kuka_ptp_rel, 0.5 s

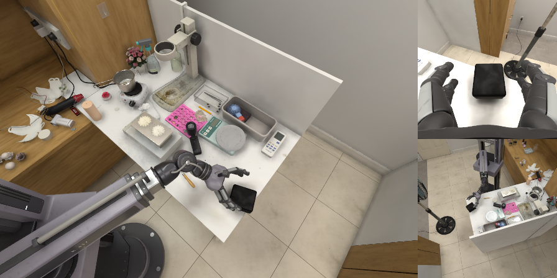R joints -31 3 23 -51 -60 158, 673 185 113, 78 -32 -54, -38 -92 0, 121, tips 18 -69 147, 18 68 147, -18 68 147, -18 -68 147. Torso joints 666. Camera 541 -26 886, 4 50 -87, 100 -8 0

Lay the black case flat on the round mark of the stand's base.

PTP_REL {A1 0.03, A2 0.0, A3 0.0, A4 0.21, A5 -0.04, A6 -0.12}
SET_torso({t1 -10.2})
